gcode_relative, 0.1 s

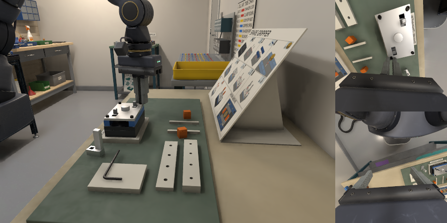R 274 -121 320, 0 0 -100, 0 100 0, 110. L 442 321 83, 0 0 -100, -99 12 0, 7. Base. Camera 693 -208 266, -29 89 -36, 95 31 -1

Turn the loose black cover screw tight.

T2 G91 G1 X1.2 Y-0.9 Z0.0 A0.0 B0.0 C-12.4 S0.2
